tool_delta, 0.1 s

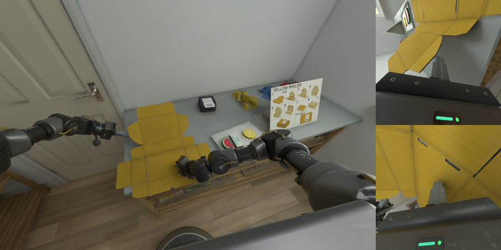R -53 677 344, -51 72 47, 58 69 -43, 0. L -333 569 471, 78 59 22, -62 78 9, 0. Base. Head -11 46. Camera 1513, 0 72 69, 100 0 0

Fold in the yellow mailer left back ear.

R499509505498499499500 L515544498486504502500 B500500500
